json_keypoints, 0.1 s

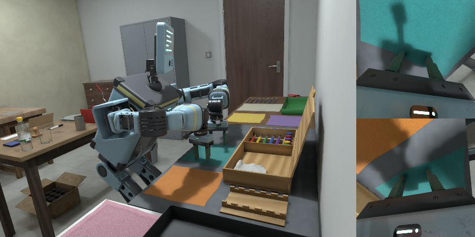R 431 -102 18, 0 0 -100, -96 30 0, 56. L 442 108 18, 1 0 -100, -98 -18 -1, 56. Base. Camera 843 -1088 495, -45 86 -25, 89 44 -9
{"right": {"points": [430.8, -101.9, 137.6, 466.7, -113.6, 17.6, 394.6, -91.2, 17.6]}, "left": {"points": [440.7, 108.4, 138.2, 404.9, 101.5, 17.8, 479.4, 115.0, 18.7]}, "base": [0.0, 0.0, 0.000]}

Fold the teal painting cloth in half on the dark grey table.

{"right": {"points": [430.7, -101.9, 134.6, 466.7, -113.6, 14.7, 394.6, -91.2, 14.6]}, "left": {"points": [440.6, 108.4, 134.2, 404.8, 101.4, 13.8, 479.4, 115.0, 14.7]}, "base": [0.1, 0.1, 0.000]}
